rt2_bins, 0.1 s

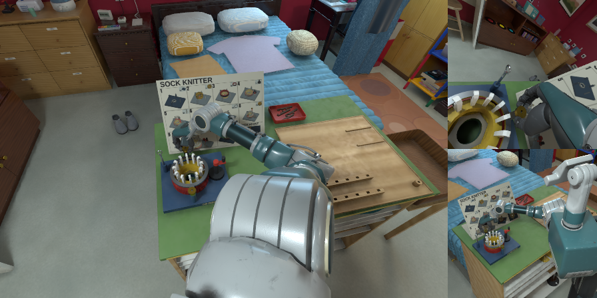R 400 -534 97, 0 0 -100, 99 -16 0, 18, tips 14 30 124, 24 62 125, 6 64 125, -10 41 59, -21 40 54. Base. Head -70 50. Camera 78 -78 741, 22 -60 -77, -94 -34 0

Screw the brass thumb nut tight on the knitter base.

0 128 128 128 127 127 111 247 128 128 128 128 128 128 128 128 128 128 128 127 128 128 127 128 128 128 128 128
